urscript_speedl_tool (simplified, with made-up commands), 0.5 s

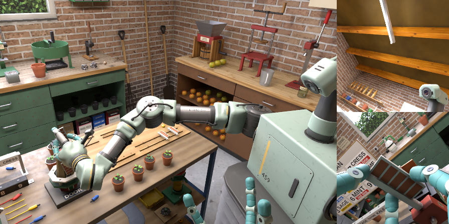R -360 514 710, -68 -3 73, 21 95 23, 46, tips 0 -40 148, 29 15 146, -17 8 147. L 136 338 311, -20 -83 53, 29 -56 -77, 142, tips 0 82 147, 71 -41 147, -71 -41 147. Base. Camera 813, 2 48 88, 100 -5 0

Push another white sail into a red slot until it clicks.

right: speedl(in_tool([0.003, -0.010, 0.000, 0.00, 0.00, 0.00]), a=5)
right: rq_move(200)
right: set_thumb([0.000, -0.024, 0.008])
right: set_index([0.013, 0.003, 0.002])
right: set_middle([-0.012, 0.002, 0.003])
left: speedl(in_tool([0.000, 0.000, 0.000, 0.00, 0.00, 0.00]), a=5)
left: rq_move(0)
left: set_thumb([0.000, 0.000, 0.000])
left: set_index([0.000, 0.000, 0.000])
left: set_middle([0.000, 0.000, 0.000])
set_base([0.000, 0.000, 0.000])
